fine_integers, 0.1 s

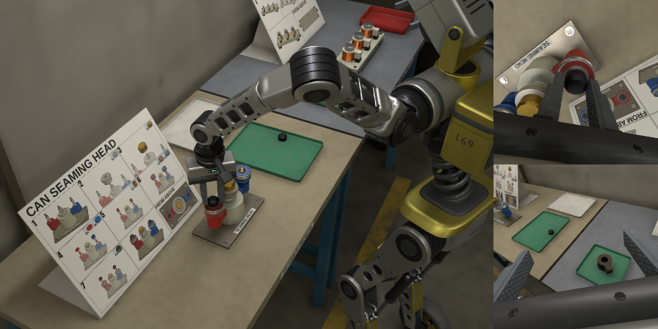R 374 -266 323, 50 80 -34, 86 -50 9, 110. L 279 550 131, 0 0 -100, 44 90 0, 27. Base. Camera -478 1060 1004, 59 -48 -65, -64 -77 -1
37358,-26645,32269,-18930,-11730,-13984,11000,27939,54983,13129,7053,30573,16,2695,0,0,0

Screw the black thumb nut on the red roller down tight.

37350,-26579,32287,-18934,-11736,-13985,11000,27918,55120,13129,14100,27984,122,0,-16,5,3
